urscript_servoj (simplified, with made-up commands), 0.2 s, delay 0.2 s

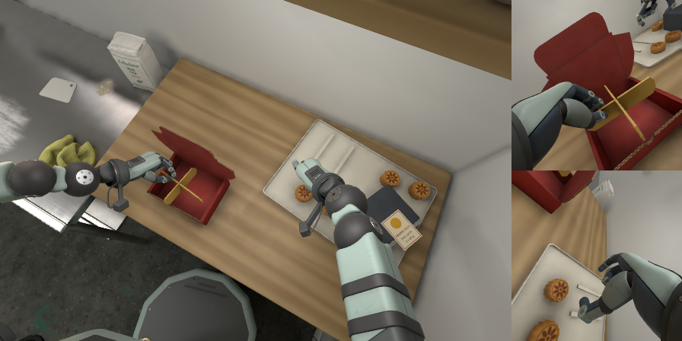R joints 153 38 8 103 7 -19 -73, 548 -287 901, 16 -12 -98, 72 69 3, 38, tips 13 5 95, 13 74 96, 5 37 62, -8 34 55. L joints 110 48 77 121 43 11 -32, 487 58 881, -3 -38 -92, -93 35 -12, 0, tips 12 -35 104, 20 -45 105, 4 -45 106, -8 -36 47. Torso joints 589. Base. Camera 327 -224 1522, 33 10 -94, 23 -97 -2
right: servoj([2.6697, 0.6569, 0.1325, 1.8061, 0.1232, -0.3254, -1.2703])
right: rq_move(135)
right: set_thumb([0.013, 0.005, 0.095])
right: set_index([0.013, 0.074, 0.096])
right: set_middle([0.005, 0.037, 0.062])
right: set_ring([-0.008, 0.034, 0.055])
left: servoj([1.9269, 0.8312, 1.3520, 2.1071, 0.7591, 0.1981, -0.5520])
left: rq_move(255)
left: set_thumb([0.012, -0.035, 0.104])
left: set_index([0.020, -0.045, 0.105])
left: set_middle([0.004, -0.045, 0.106])
left: set_ring([-0.008, -0.036, 0.047])
set_torso([0.589])
set_base([0.000, 0.000, 0.0000])

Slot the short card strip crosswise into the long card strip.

left: servoj([1.8920, 0.7764, 1.3097, 2.1421, 0.7650, 0.4106, -0.4552])
left: set_thumb([0.014, -0.052, 0.096])
left: set_index([0.018, -0.036, 0.101])
left: set_middle([0.005, -0.034, 0.100])
left: set_ring([-0.008, -0.036, 0.046])
set_base([0.000, 0.000, 0.0005])
